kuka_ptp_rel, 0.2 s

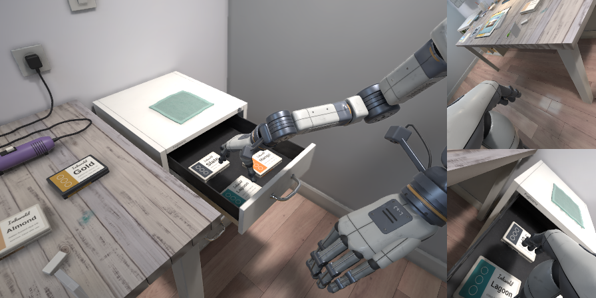R joints -4 32 -3 97 -3 -73 66, 398 -389 105, 1 -2 -100, 58 -82 3, 96, tips 15 -12 123, 21 106 124, 4 106 125, -13 107 122, -28 105 102. L joints 79 14 -109 127 35 -98 118, 324 -19 236, 0 0 -100, -100 0 0, 96, tips 15 12 123, 21 -106 124, 4 -106 125, -13 -107 122, -28 -104 102. Torso joints 541. Camera 569 146 640, -18 -75 -63, -97 24 0

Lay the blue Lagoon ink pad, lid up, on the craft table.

R: PTP_REL {A1 0.41, A2 -2.56, A3 -1.88, A4 -5.55, A5 -3.58, A6 4.61, A7 2.10}
